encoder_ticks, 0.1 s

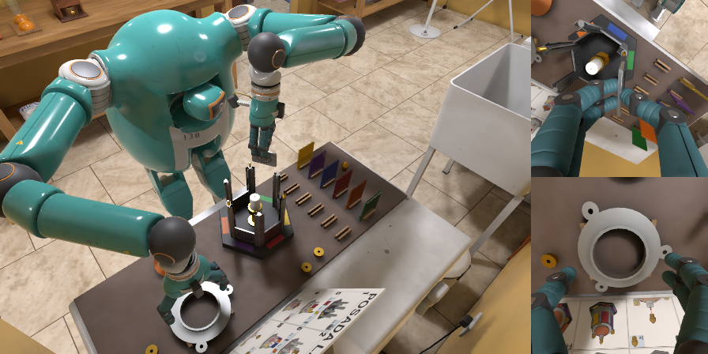R joints 86 65 -70 85 93 -87 -52, 536 -286 87, -1 1 -100, 0 100 1, 104, tips 0 -61 145, 12 60 147, -12 60 147. L joints 106 43 -61 106 -78 98 -153, 398 14 230, 4 -6 -100, -48 87 -7, 0, tips 0 8 144, 12 -7 146, -12 -7 146. Torso joints 468. Base. Camera 847 -362 777, -51 44 -74, 65 76 0
3032,2791,1248,3013,3109,1061,1461,104,0,-61,145,12,60,147,-12,60,147,3252,2536,1356,3249,1157,3163,303,0,0,8,144,12,-7,146,-12,-7,146,468,0,0,2048

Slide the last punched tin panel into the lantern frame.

3032,2791,1248,3013,3109,1061,1461,104,0,-61,146,12,60,147,-12,60,147,3241,2540,1355,3261,1147,3153,306,0,0,-20,127,12,15,135,-12,16,133,468,0,0,2048
